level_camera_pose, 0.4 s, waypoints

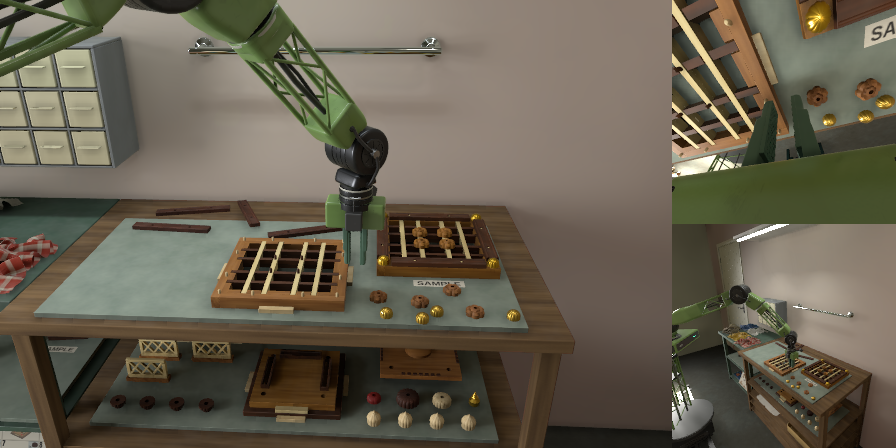R 34 553 994, 0 100 0, 99 0 -13, 19. Base. Camera 625, 0 42 91, 100 1 0
R508638498500600500599500487019 B500500500

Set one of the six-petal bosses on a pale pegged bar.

R508639499 B544445485
